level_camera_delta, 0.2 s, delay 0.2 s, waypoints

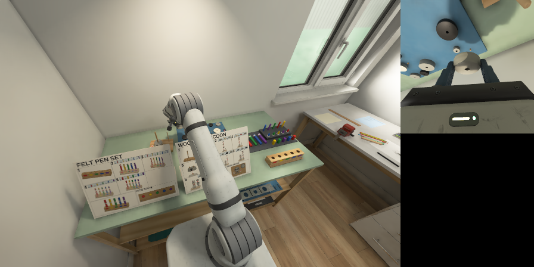R -156 642 785, 11 88 46, -97 0 23, 53. Base. Camera 755, 0 68 73, 100 0 0

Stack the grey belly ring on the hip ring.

R410450430500520500490
